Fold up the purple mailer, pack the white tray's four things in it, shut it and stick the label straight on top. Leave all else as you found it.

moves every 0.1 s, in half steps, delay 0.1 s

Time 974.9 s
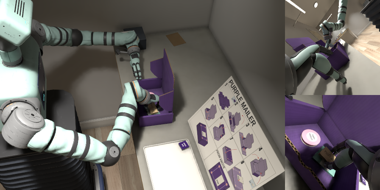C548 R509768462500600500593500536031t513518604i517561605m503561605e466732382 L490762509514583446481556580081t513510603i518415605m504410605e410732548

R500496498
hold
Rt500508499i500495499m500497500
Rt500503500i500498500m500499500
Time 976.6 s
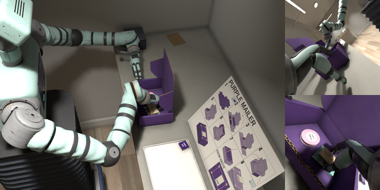C548 R509768462500600500593500536048t512509605i517570606m503570605e466732382 L490762509514583445481556580081t513510603i517415605m503410605e410732548

R496444499
R487420493500496500500
R468426476500484500500
R454446454500474500500
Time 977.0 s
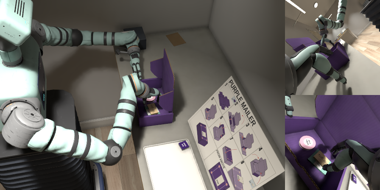C548 R507755461500600500592499539048t512509605i517570606m503570605e468730382 L490762509514583445481556580081t513510603i518415605m503410605e410732548

R457468429500474502500
R469484408500478502500
R485492399500482502500
R505496401498488502500
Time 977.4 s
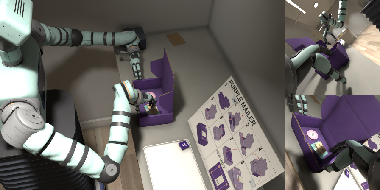C548 R499749444501600501584499555048t512509605i517570606m503570605e466730366 L490762509514583445481556580081t513510603i518415605m503410605e410732548

R540498420498498502500
R574498443500508500500
R592498457500514500500 Lm501505501
R595496461500516500500
